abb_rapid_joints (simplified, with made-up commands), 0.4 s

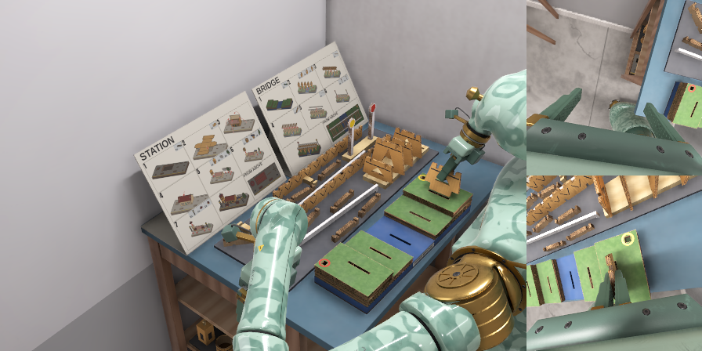R joints 43 97 -52 131 95 -55 58, 399 -360 112, 35 25 -90, -4 -96 -28, 5. L joints 72 67 -50 130 125 -126 101, 426 300 204, 20 0 -98, -1 -100 0, 110. Torso joints 273. Base. Camera -102 850 1037, 55 -59 -59, -75 -65 -5
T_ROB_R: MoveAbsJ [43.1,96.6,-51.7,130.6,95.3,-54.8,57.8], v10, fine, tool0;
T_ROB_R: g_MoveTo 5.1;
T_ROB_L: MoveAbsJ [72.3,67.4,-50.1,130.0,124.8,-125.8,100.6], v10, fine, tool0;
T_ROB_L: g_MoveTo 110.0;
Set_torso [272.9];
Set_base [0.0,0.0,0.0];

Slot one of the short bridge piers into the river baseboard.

T_ROB_R: MoveAbsJ [42.4,95.7,-52.3,130.4,92.7,-54.1,58.6], v30, fine, tool0;
T_ROB_R: g_MoveTo 0.5;
Set_base [0.1,-0.1,0.0];
